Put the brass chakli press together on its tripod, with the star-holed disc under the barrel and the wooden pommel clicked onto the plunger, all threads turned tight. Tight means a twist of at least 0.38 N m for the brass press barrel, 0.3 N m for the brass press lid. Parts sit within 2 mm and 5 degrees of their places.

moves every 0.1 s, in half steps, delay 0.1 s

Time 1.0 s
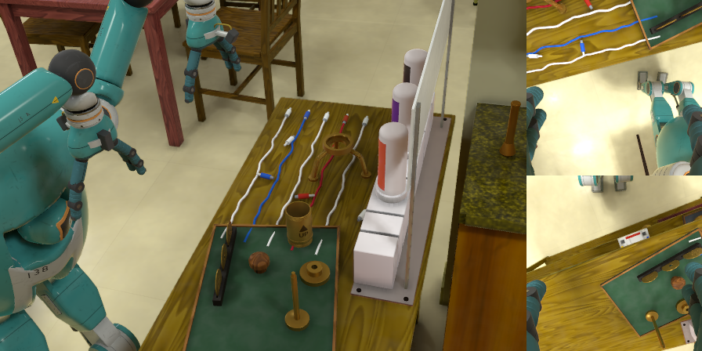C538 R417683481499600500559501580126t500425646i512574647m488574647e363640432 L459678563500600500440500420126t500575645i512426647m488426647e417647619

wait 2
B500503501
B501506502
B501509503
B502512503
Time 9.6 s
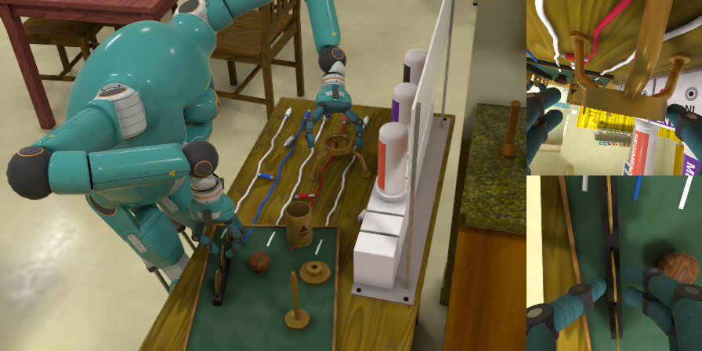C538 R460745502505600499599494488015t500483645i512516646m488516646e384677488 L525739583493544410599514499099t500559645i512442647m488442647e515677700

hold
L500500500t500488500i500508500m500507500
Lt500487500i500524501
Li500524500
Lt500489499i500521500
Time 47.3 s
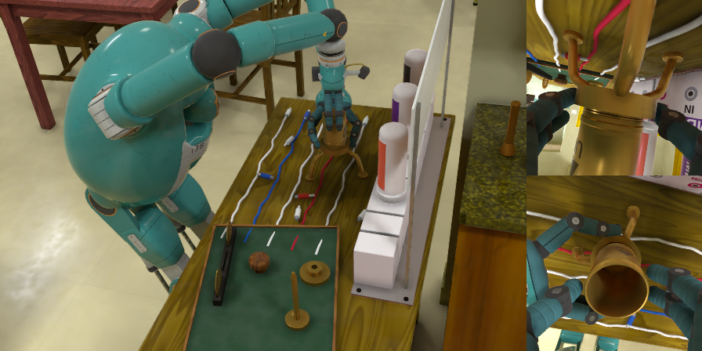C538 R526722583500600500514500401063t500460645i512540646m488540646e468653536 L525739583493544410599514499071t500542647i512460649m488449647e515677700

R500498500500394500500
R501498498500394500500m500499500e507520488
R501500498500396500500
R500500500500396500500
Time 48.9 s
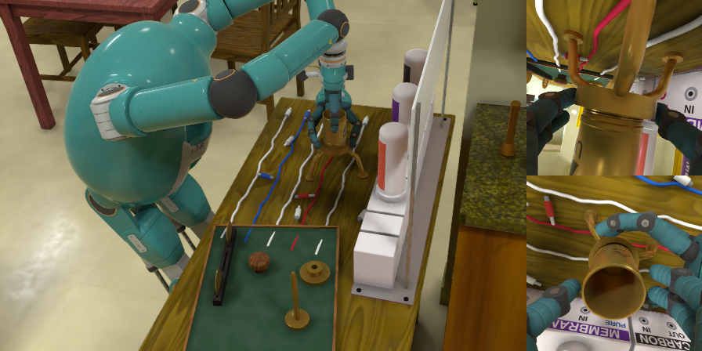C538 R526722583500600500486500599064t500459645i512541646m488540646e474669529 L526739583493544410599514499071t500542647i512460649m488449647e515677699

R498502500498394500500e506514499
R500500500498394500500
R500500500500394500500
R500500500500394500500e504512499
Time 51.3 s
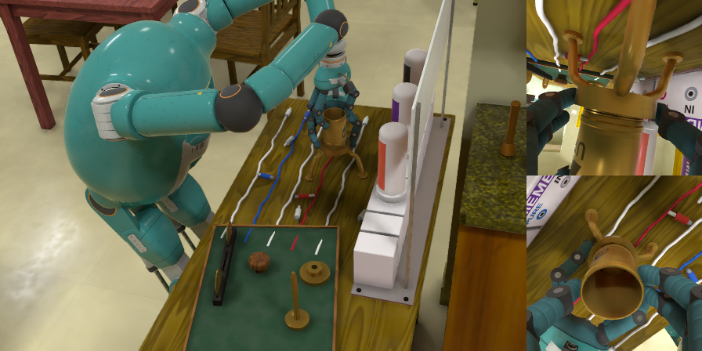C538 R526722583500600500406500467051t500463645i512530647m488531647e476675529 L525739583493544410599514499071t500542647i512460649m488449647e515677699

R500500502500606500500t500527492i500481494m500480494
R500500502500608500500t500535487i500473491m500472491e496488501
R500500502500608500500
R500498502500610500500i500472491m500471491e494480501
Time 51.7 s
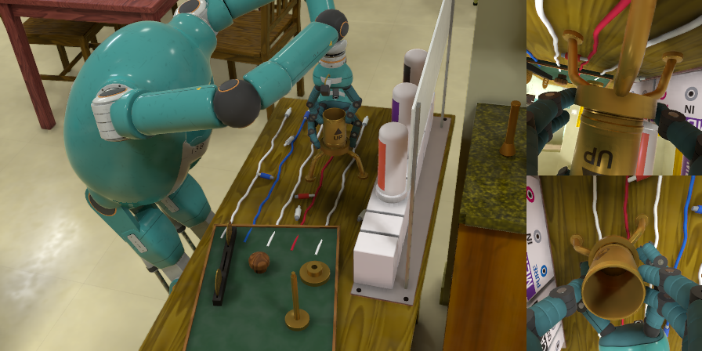C538 R526723583500600500411500545046t500466645i512529646m488530646e475673529 L526739583493544410599514499071t500542647i512460649m488449647e515677699

R500498502500610500500
R500498502500610500500t500534488m500472491
R500498500502608500500e496488501
R500498500502610500500
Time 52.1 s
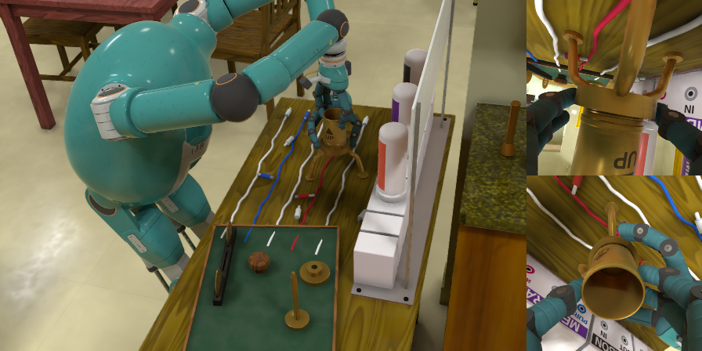C538 R526723583500600500471500596046t500466645i512529646m488530646e474670529 L526739583493544410599514499071t500542647i512460649m488449647e515677699

R500498500500608500500e495480505
R500498500500608500500
R502498500500610500500
R500498498500610500500e493478506
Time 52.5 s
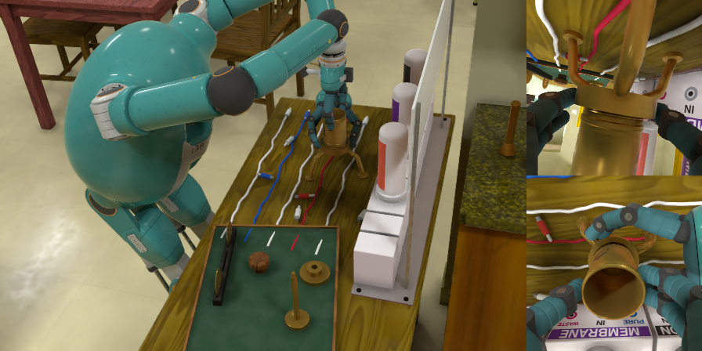C538 R526723583500600500550500587046t500466645i512529646m488530646e473667530 L526739583493544410599514499071t500542647i512460649m488449647e515677700

R500498498500610500500
R500498498502606500500
R500498498502594500500e495484503
R500498498500580500500
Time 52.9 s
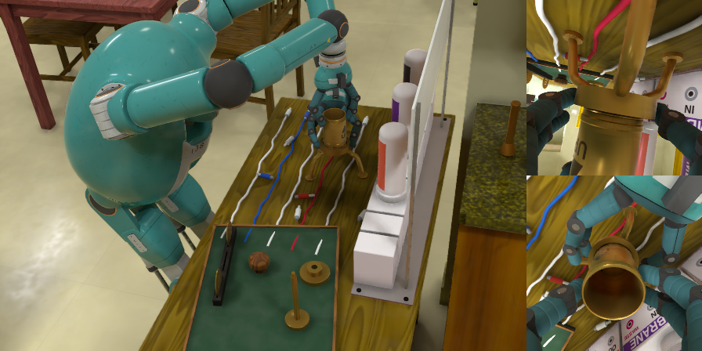C538 R526723583500600500596500528046t500466645i512529646m488530647e472663531 L525739583493544410599514499071t500542647i512460649m488449647e515677699

R500498500500574502500
R500498500500574500500e493484506
R498498500500572500500
R498498499500572500500
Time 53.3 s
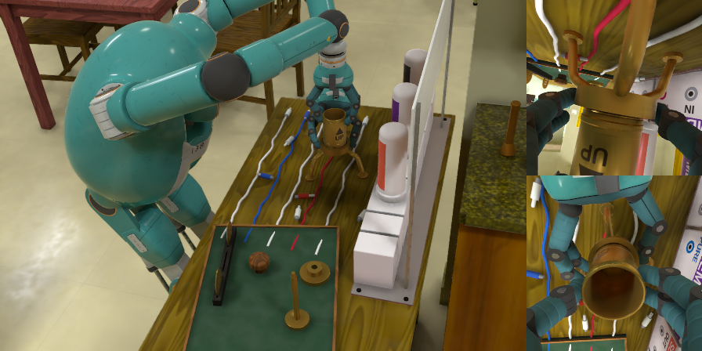C538 R526723583500600500596500473046t500466645i512529646m488530647e471660532 L526739583493544410599514499071t500542647i512460649m488449647e515677700

R498498499500572500500e493484506
R498498500500572500500
R498498500502572500500
R498498500502572500500e494482508
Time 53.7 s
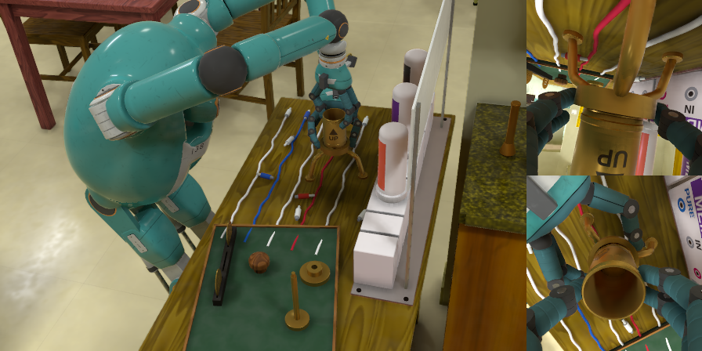C538 R526723583500600500569500427046t500466645i512529646m488530647e470657533 L525739583493544410599514499071t500542647i512460649m488449647e515677700

R498498500500572500500
R498498500500572502500
R498498500500574502500e495484512
R498498500500572500500
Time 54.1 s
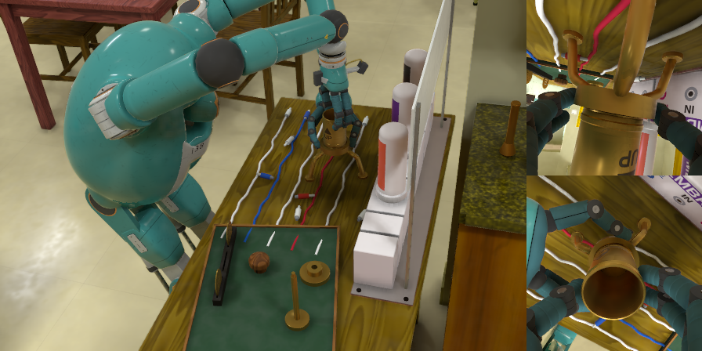C538 R526723583500600500514500401046t500466645i512529646m488530647e469653536 L526739583493544410599514499071t500542647i512460649m488449647e515677700

R499498502500572500500
R499498502502572500500e493482512
R499498502502572500500
R499498502500572500500
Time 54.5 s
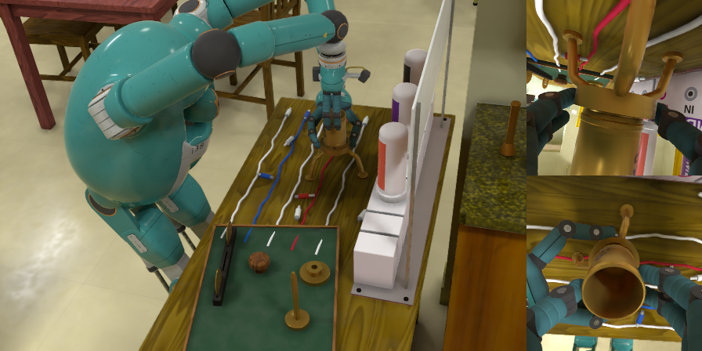C538 R526723583500600500467500405046t500466645i512529646m488530646e467650538 L526739583493544410599514499071t500542647i512460649m488449647e515677700

R499498502500568500500
R499498502502560500500e492480516
R499498502502538500500
R500500500500486500500 L500500500
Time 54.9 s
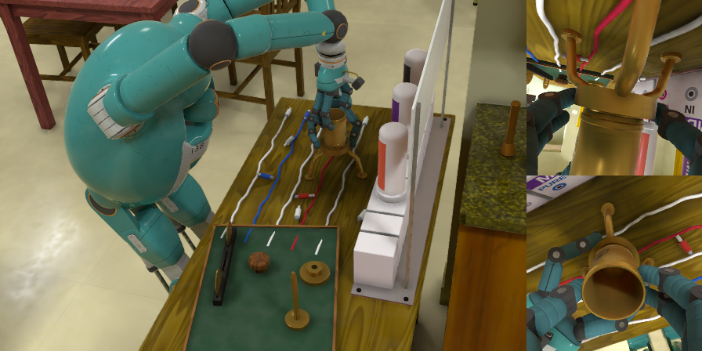C538 R526723583500600500432500426046t500466645i512529646m488530646e466646541 L525739583493544410599514499071t500542647i512460649m488449647e515677699

hold
hold
hold
hold
Rt500523494i500482495m500481495
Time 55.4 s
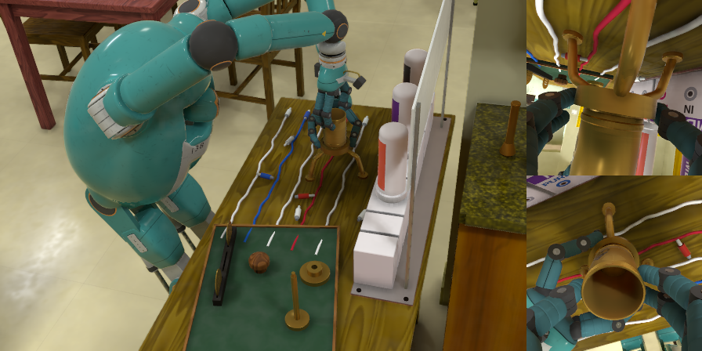C538 R526723583500600499441500419046t500466645i512529646m488530646e467647541 L526739583493544410599514499071t500542647i512460649m488449647e515677700

R498500500500496500500t500506499i500495499m500495499
R498500500500490500500t500499500i500501500m500501500
R498500500500480500500t500498500i500502500m500502500
R500500500500456500500t500497500i500503500m500503500
R500500500500432500500t500496500i500506500m500507500
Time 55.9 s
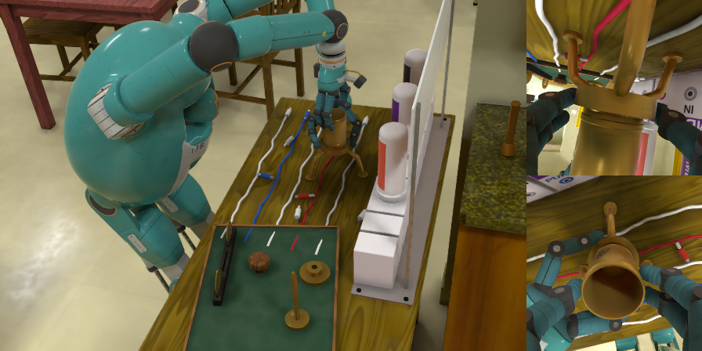C538 R526723583500600499451499413051t500463645i512532646m488532647e467649539 L526739583493544410599514499071t500542647i512460649m488449647e515677700

R502500500500422500500t500493500i500509500m500508500
R500500500500422500500t500497500i500507500
R500500498500422500500
R500500498500422498500i500501500e503512489
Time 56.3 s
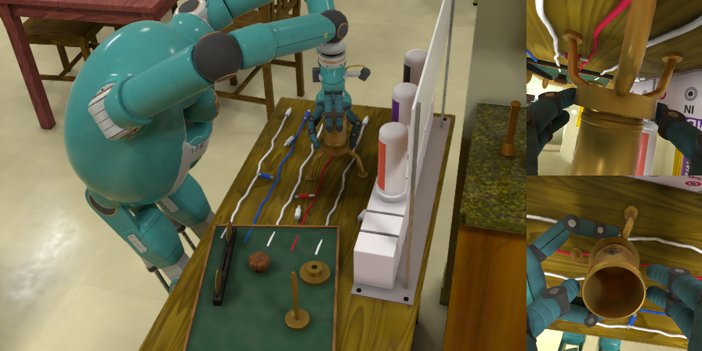C538 R526723583500600500506500400064t500458645i512540647m488539647e469653536 L525739583493544410599514499071t500542647i512460649m488449647e515677700

R500500500500426500500
R500498502500436500500
R502500500500462500500
R500500498500486500500
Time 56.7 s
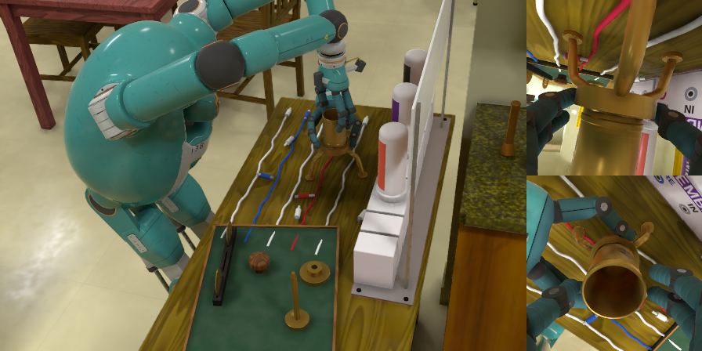C538 R526723583500600500555500416064t500459645i512540646m488540647e470656534 L525739583493544410599514499071t500542647i512460649m488449647e515677700

R500500500
hold
Rt500504500i500496500m500496500
R500500500500502500500t500505500i500495500m500495500
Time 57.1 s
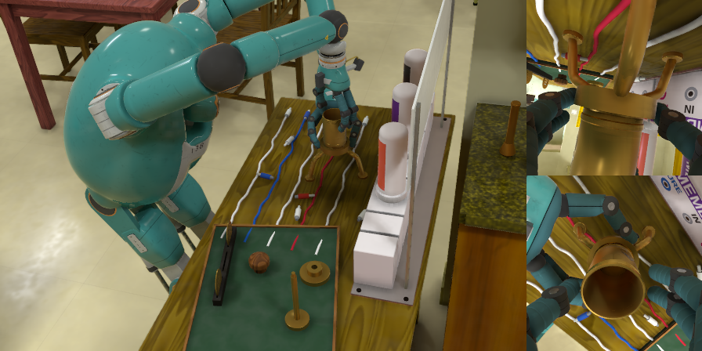C538 R526723583500600500556500417063t500459645i512539647m488539647e470656534 L525739583493544410599514499071t500542647i512460649m488449647e515677700

R500500500500504500500t500505500i500495500m500495500
R500500500500506500500t500505500i500495500m500495500
R500500500500506500500t500505500i500495500m500495500
R500500500500510500500t500499500i500495500m500495500
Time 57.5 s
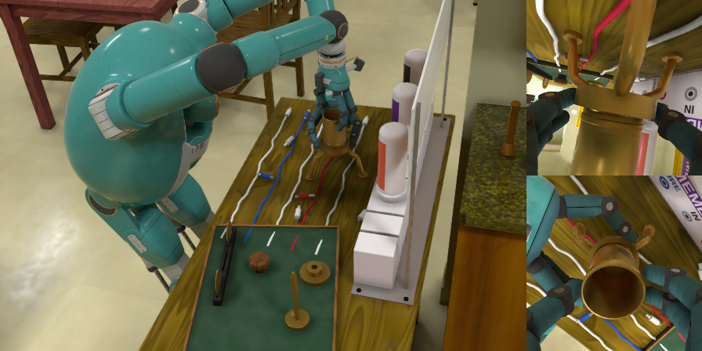C538 R526723583500600500553500415052t500464645i512533647m488533647e470656534 L525739583493544410599514499071t500542647i512460649m488449647e515677700

R500500500500516500500t500499500i500495500m500495500
R500500500500532500500t500501500i500499500m500499500
R500500500500548500500t500516497i500492498m500491498e494484510
R498500500500558500500t500528492i500482495m500481495
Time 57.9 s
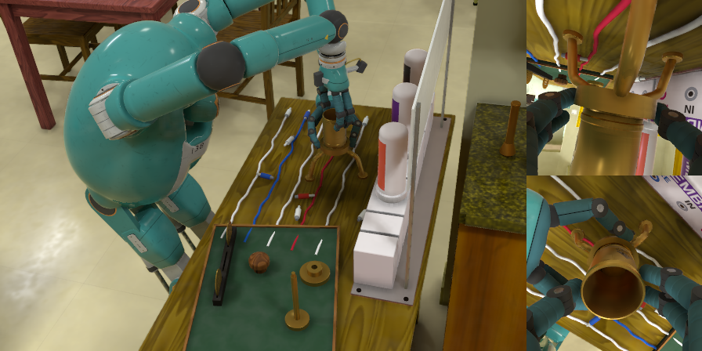C538 R526723583500600500532500405049t500465645i512531647m488531647e469654535 L525739583493544410599514499071t500542647i512460649m488449647e515677700

R498500500500562500500t500535487i500474492m500474492
R500500498500564500500m500474491
R500500498500562500500t500534487i500473492m500472491
R500498500500548500500e494488508
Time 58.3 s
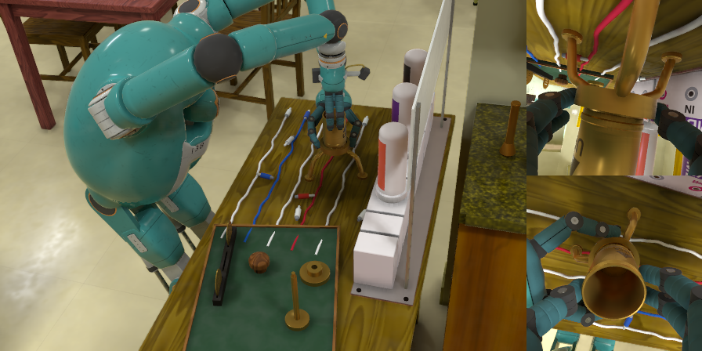C538 R526723583500600499482500402046t500467645i512530646m488530646e468652537 L525739583493544410599514499071t500542647i512460649m488449647e515677699

R500500500500478500500 L500500500
hold
hold
L500500500500500500500
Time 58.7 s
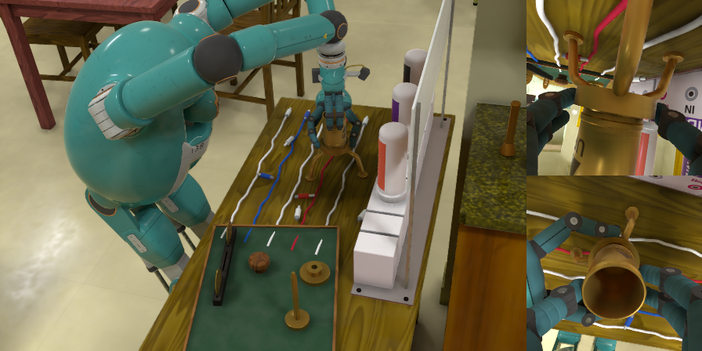C538 R526723583500600499496499400046t500467645i512530646m488530646e468653536 L525739583493544410599514499071t500542647i512460649m488449647e515677700

hold
R500500500500508500500
R500500500500524500500
R500500500500534500500
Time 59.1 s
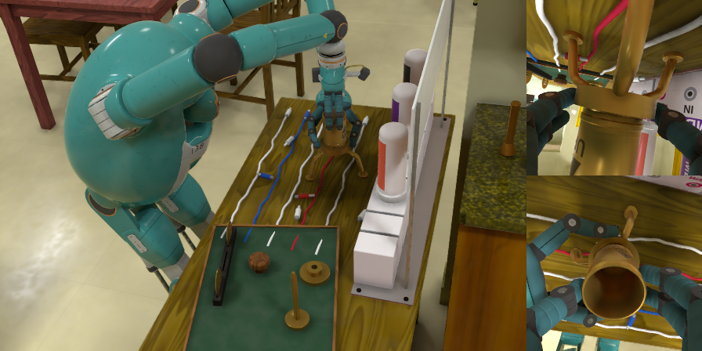C538 R526723583500600499487499401046t500467645i512530646m488530646e468652537 L526739583493544410599514499071t500542647i512460649m488449647e515677700

R500500500500538500500
R500500500500532500500
R500500500502518500500
hold
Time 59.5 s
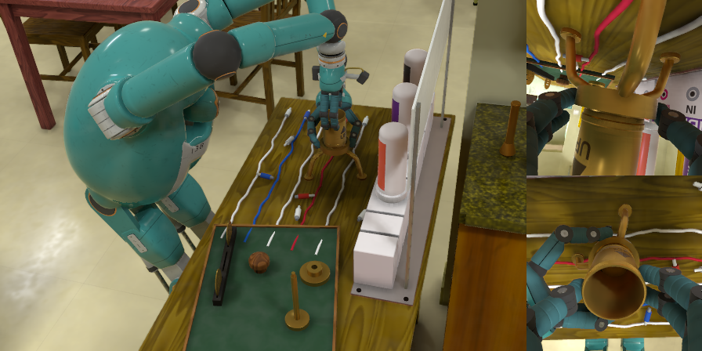C538 R526723583501600499469500405046t500467645i512530646m488530646e468651537 L525739583492544410599514498071t500543647i512461649m488449647e515677699

hold
Rt500527491i500480494m500479494
R500500498t500509498i500493499m500493499
Rt500499500i500501500m500501500
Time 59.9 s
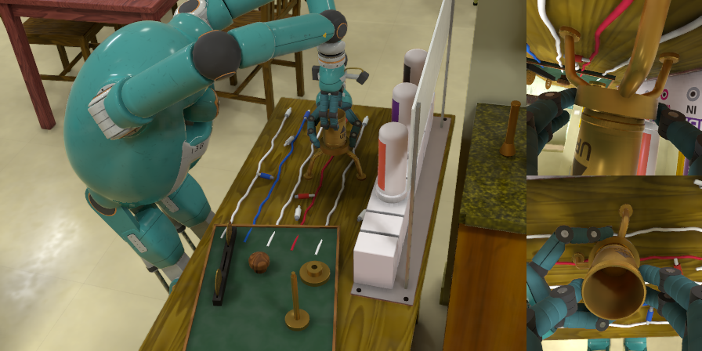C538 R526723583501600500469500405047t500466645i512530646m488530646e468651537 L525739583491544410599514497071t500543647i512461649m488449647e515677699

Rt500498500i500502500m500502500
Rt500498500i500503500m500503500
Rt500497500i500504500m500504500
Rt500493500i500510500m500509500
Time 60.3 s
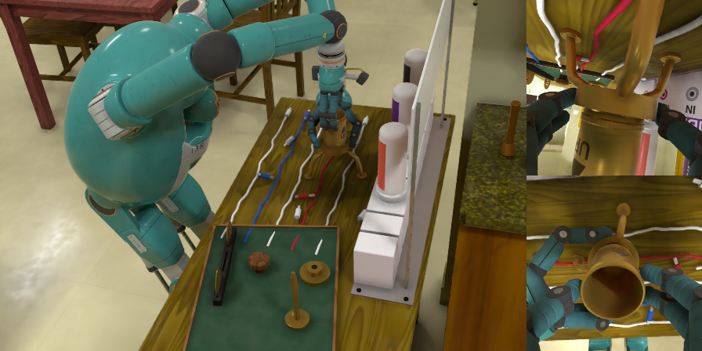C538 R526723583501600500467500405054t500462645i512533646m488533647e468651537 L525739583492544410599514498071t500543647i512460649m488449647e515677699

Rt500493500i500508500
Rt500497500m500505500
hold
hold
Re505510495
